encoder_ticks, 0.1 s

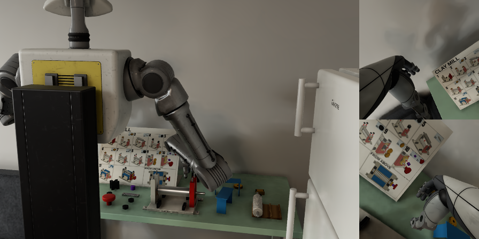R joints 9 31 -30 108 11 -68 37, 573 -260 101, -1 0 -100, 100 6 -1, 56, tips 13 15 134, 25 87 135, 7 87 136, -11 87 131. L joints 40 45 -27 124 38 -102 53, 629 242 400, 0 0 -100, -100 0 0, 104, tips 9 10 133, 25 -112 135, 7 -113 135, -11 -113 131. Torso joints 923. Base. Camera -1015 -509 707, 96 17 -21, 18 -98 1
2150,2402,1707,3278,2168,1271,2466,56,13,15,134,25,87,135,7,87,136,-11,87,131,2508,2557,1745,3461,2482,890,2647,104,9,10,133,25,-112,135,7,-113,135,-11,-113,131,923,0,0,2048

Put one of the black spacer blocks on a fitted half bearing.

2219,2398,1709,3172,2213,1327,2427,56,13,14,134,24,87,135,7,87,136,-11,87,131,2508,2557,1745,3461,2482,890,2647,104,9,10,133,25,-112,135,7,-113,135,-11,-113,131,923,0,0,2048
